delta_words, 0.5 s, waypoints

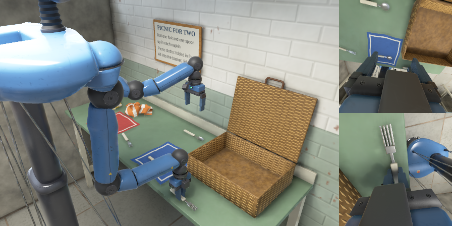R 25 926 915, 0 100 0, -76 0 -66, 17. L 115 617 1244, 0 100 0, 66 0 -75, 94. Base. Camera 1772, -1 47 88, 100 3 0

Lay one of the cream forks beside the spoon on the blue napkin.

R left 16 up 33 away 42 tipaway 0 close 3 L right 0 B500500500
